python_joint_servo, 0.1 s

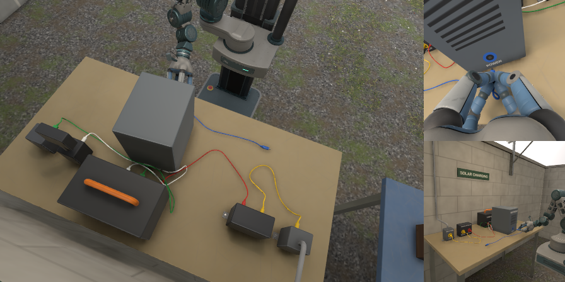R joints 92 -75 24 147 -38 -40 116, 495 -120 67, 84 24 -49, -35 -44 -83, 2, tips 0 -9 159, 10 0 160, 0 13 155, -15 0 155. Torso joints 538. Base. Camera 1020 207 922, -42 -10 -90, -41 91 9
arm.servo_j([1.601, -1.312, 0.414, 2.566, -0.670, -0.705, 2.029])
arm.gripper.move(0.002)
arm.move_thumb(0.000, -0.009, 0.159)
arm.move_index(0.010, 0.000, 0.160)
arm.move_middle(0.000, 0.013, 0.155)
arm.move_ring(-0.015, 0.000, 0.155)
torso.move(0.538)
base.move(0.000, 0.000, 0.000)

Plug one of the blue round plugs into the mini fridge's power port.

arm.servo_j([1.580, -1.302, 0.416, 2.559, -0.657, -0.707, 2.044])
arm.gripper.move(0.000)
arm.move_thumb(0.000, 0.004, 0.153)
arm.move_index(-0.009, 0.000, 0.149)
arm.move_middle(0.000, 0.005, 0.151)
arm.move_ring(-0.007, 0.000, 0.152)
